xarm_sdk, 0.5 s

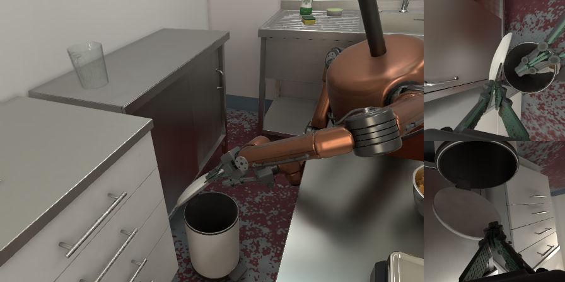R 767 136 517, 97 9 -24, -13 98 -14, 0. L 828 155 574, 58 -40 -71, -47 55 -69, 5. Camera 854 1012 1316, -3 -83 -56, -100 8 -6
right.set_servo_cartesian([767.3, 135.8, 516.6, -149.3, 74.0, -143.0])
right.set_gripper_position(0)
left.set_servo_cartesian([828.3, 155.4, 573.8, -135.6, 7.7, -132.0])
left.set_gripper_position(31)

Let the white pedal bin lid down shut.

right.set_servo_cartesian([780.9, 129.0, 547.5, -144.9, 76.4, -138.1])
right.set_gripper_position(1)
left.set_servo_cartesian([828.3, 155.4, 575.4, -134.5, 7.5, -131.8])
left.set_gripper_position(0)
